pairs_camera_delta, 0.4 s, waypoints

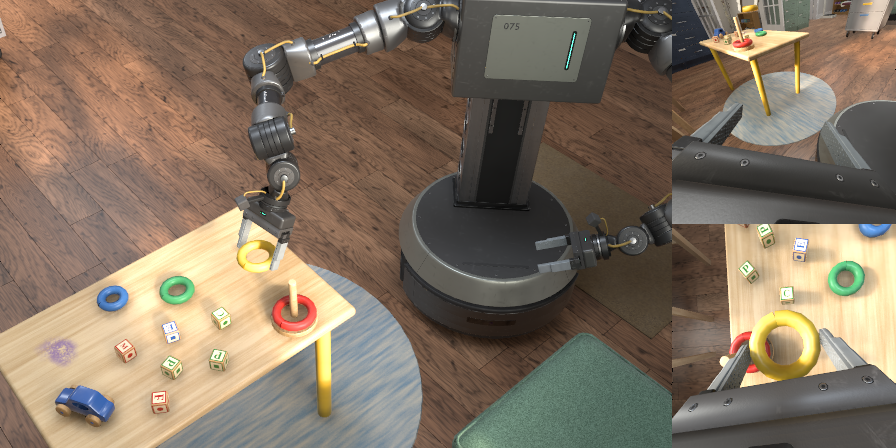R -175 66 1770, -29 87 39, -75 -46 48, 94. L 501 79 1909, -94 19 28, 18 -43 89, 110. Camera 1896, 0 -72 -70

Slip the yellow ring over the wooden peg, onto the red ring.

R: position x=+78 y=+33 z=-51 rotation rx=+0.0 ry=-2.8 rz=-2.8 grip=-11 | L: rotation rx=-0.1 ry=+0.0 rz=+0.0
